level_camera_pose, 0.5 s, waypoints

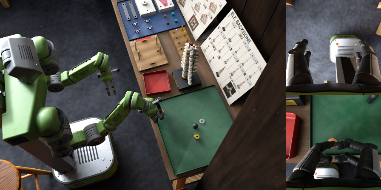R -1 1340 610, 51 85 15, 27 0 -96, 0, tips 0 0 146, 18 11 108, -18 11 108, -18 -11 108. L -314 1481 876, 0 100 0, 28 0 -96, 126, tips 18 74 147, 18 -74 147, -18 -74 147, -18 74 147. Base. Camera 2196, -6 88 47, 100 7 0
R500835402551585515527500404000t500500500i500500500m500500500r500500500 L422870469500600500528500404126t500500500i500500500m500500500r500500500 B500500500

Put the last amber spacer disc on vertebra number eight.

R506825399571567521527500404000 L421870469500600500528500404126
